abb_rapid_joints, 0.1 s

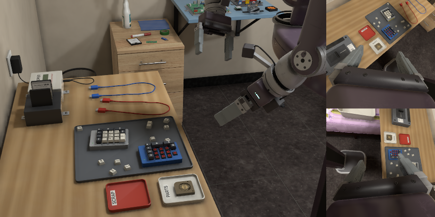R joints 26 19 23 131 70 45 -18, 322 -152 289, 15 67 -73, 94 13 32, 94. L joints 34 8 33 128 89 42 14, 368 217 307, 49 -47 -73, -72 -70 -3, 94. Torso joints 831. Base. Camera 638 1005 791, -12 -85 -51, -99 14 0
T_ROB_R: MoveAbsJ [25.7,19.1,23.2,130.7,70.3,44.9,-18.3], vmax, fine, tool0;
T_ROB_R: g_MoveTo 94.0;
T_ROB_L: MoveAbsJ [34.4,7.9,32.6,128.1,89.5,41.8,13.9], vmax, fine, tool0;
T_ROB_L: g_MoveTo 94.0;
Set_torso [830.7];
Set_base [0.0,0.0,0.0];

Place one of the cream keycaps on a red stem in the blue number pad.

T_ROB_R: MoveAbsJ [25.9,18.7,23.3,131.2,70.5,44.9,-18.6], vmax, fine, tool0;
T_ROB_L: MoveAbsJ [34.8,7.7,32.7,128.4,89.3,42.0,13.7], vmax, fine, tool0;
Set_base [45.6,-14.7,5.2];
